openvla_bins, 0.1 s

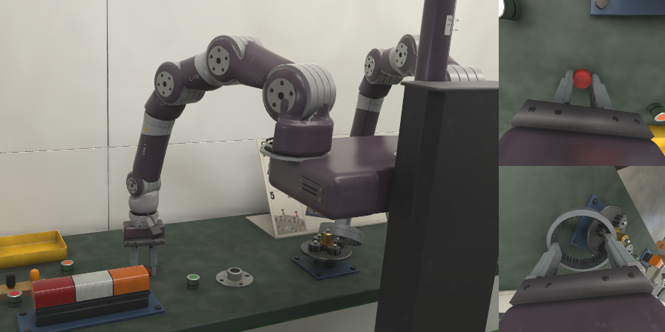R 253 171 1580, -25 93 -26, -24 -32 -92, 82. L -258 255 1408, -4 97 25, -96 3 -28, 33. Base. Camera 638, 6 -96 -26

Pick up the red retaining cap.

128 128 128 128 128 128 255 128 128 128 128 128 128 61 128 128 128
